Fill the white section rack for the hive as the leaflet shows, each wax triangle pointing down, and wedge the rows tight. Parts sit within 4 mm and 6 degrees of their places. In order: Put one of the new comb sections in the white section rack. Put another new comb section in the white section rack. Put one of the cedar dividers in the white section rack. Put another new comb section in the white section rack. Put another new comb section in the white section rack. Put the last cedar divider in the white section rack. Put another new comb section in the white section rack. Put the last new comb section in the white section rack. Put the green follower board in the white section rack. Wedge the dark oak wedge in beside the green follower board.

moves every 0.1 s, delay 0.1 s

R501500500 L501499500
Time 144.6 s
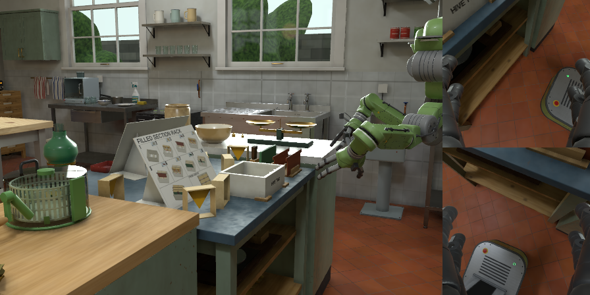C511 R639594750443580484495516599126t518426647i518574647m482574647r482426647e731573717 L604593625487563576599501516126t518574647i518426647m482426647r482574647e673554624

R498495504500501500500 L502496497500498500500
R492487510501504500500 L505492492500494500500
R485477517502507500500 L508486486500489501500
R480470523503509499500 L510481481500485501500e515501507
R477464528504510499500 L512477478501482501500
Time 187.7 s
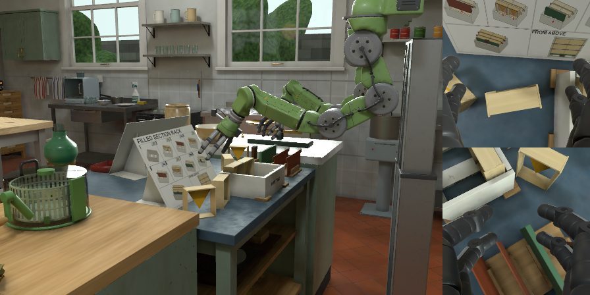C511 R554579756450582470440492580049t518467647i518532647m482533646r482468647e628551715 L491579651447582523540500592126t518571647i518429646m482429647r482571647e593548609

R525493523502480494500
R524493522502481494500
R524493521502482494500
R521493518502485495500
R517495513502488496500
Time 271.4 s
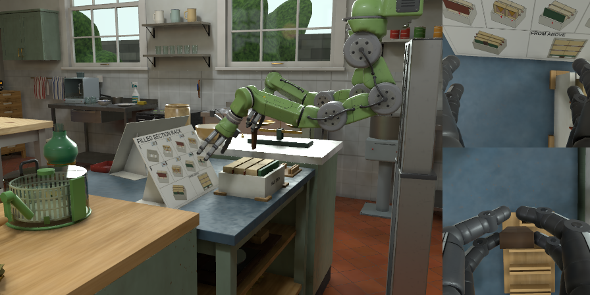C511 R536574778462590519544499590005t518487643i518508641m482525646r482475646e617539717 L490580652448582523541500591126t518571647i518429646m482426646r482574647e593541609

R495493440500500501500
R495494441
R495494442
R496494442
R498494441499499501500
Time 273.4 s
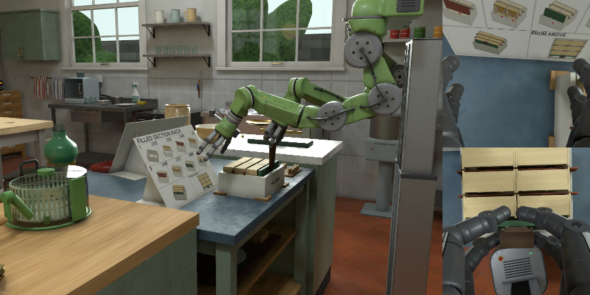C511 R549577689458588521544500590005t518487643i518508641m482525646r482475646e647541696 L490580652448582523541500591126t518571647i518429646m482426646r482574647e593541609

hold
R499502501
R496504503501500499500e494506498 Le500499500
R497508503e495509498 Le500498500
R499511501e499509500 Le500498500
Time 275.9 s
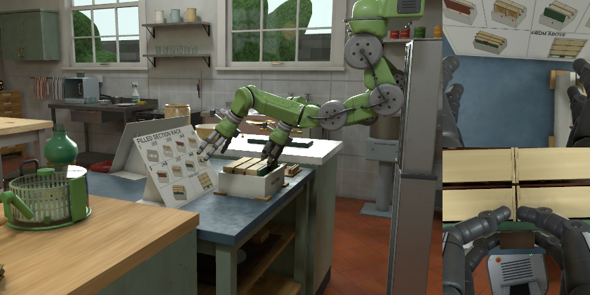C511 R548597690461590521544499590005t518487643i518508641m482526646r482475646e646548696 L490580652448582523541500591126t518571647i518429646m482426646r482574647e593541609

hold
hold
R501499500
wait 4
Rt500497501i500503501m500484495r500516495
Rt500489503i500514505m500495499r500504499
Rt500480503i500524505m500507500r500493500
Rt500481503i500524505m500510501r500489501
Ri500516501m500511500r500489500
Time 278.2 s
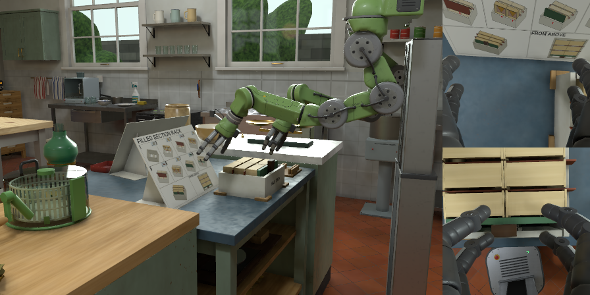C511 R552583696460590520544499590056t518464647i518536647m482536647r482464646e650545696 L490580652448582523541500591126t518571647i518429646m482426646r482574647e593539609

R515474535
R511478528
R509484520
R505491511
hold
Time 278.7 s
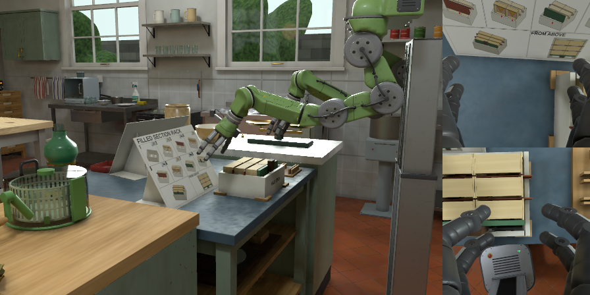C511 R558570712460590520544499590056t518464647i518536647m482536647r482464646e655541694 L490580652448582523541500591126t518571647i518429646m482426646r482574647e593539609

hold
hold
hold
hold
hold
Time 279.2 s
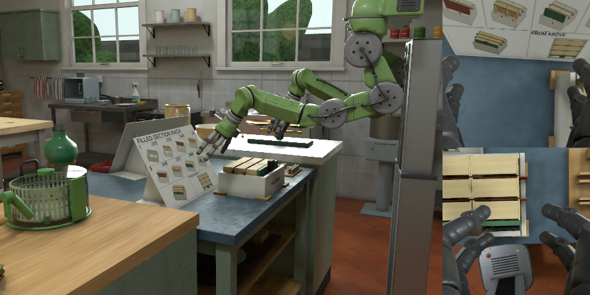C511 R558570713461590521544499590056t518464647i518536647m482536647r482464646e655541694 L490580652448582523541500591126t518571647i518429646m482426646r482574647e593539609

hold
hold
hold
hold
hold
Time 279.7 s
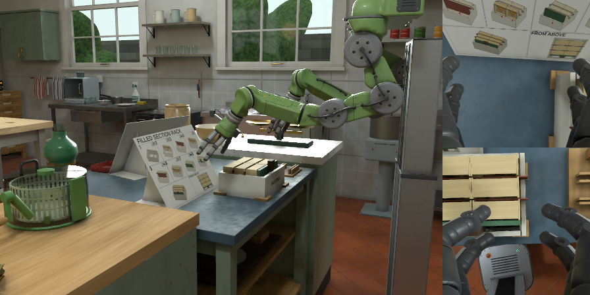C511 R558570713461590521544499590056t518464647i518536647m482536647r482464646e655541694 L490580652448582523541500591126t518571647i518429646m482426646r482574647e593539609

done
